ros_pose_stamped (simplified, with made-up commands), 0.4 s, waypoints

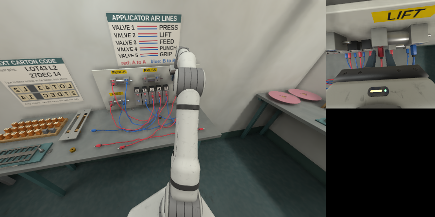R 669 -369 278, 46 -14 -87, -30 -95 -1, 26. Base. Head -29 37. Camera 0 108 601, 70 -39 -60, -49 -87 0
pose: {position: {x: 0.6691, y: -0.3691, z: 0.2778}, orientation: {x: 0.957, y: -0.147, z: 0.248, w: 0.035}}
gripper: {position: 0.0265}
base: {forward: 0.0000, left: 0.0000, turn_left: 0.000}
head: {pan: -0.508, tilt: 0.645}

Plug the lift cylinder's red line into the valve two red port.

pose: {position: {x: 0.6323, y: -0.3450, z: 0.3199}, orientation: {x: 0.962, y: -0.112, z: 0.248, w: 0.025}}
base: {forward: -0.0001, left: 0.0000, turn_left: 0.000}
